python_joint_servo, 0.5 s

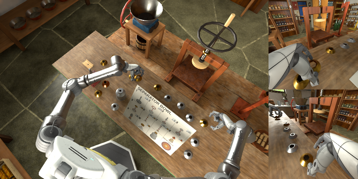R joints 45 76 -43 62 128 -68 -26, 634 -551 50, -19 46 -87, 93 36 -1, 38, tips 13 13 128, 16 88 128, 7 47 80, -11 44 71. L joints 55 34 -43 88 72 -59 32, 728 36 46, -24 -44 -87, -89 46 1, 31, tips 14 -18 125, 17 -82 124, 7 -47 72, -11 -44 64. Torso joints 624. Base. Camera 173 -191 1155, 37 18 -91, 43 -90 0
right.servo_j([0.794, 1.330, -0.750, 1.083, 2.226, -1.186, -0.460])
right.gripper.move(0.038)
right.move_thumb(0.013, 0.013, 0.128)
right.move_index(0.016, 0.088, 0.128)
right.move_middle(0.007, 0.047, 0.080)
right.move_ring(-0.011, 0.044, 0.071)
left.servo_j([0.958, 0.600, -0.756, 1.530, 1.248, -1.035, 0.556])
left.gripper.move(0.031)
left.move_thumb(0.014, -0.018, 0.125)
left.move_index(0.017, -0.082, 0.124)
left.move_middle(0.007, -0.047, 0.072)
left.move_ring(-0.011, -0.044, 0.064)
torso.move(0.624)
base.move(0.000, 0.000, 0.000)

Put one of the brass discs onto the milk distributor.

right.servo_j([0.794, 1.328, -0.750, 1.078, 2.226, -1.188, -0.463])
right.move_middle(0.007, 0.047, 0.079)
right.move_ring(-0.011, 0.044, 0.070)
left.servo_j([0.878, 0.838, -0.627, 1.776, 1.334, -1.122, 0.649])
left.gripper.move(0.016)
left.move_thumb(0.016, -0.046, 0.117)
left.move_index(0.021, -0.056, 0.114)
left.move_middle(0.007, -0.048, 0.068)
left.move_ring(-0.011, -0.046, 0.060)
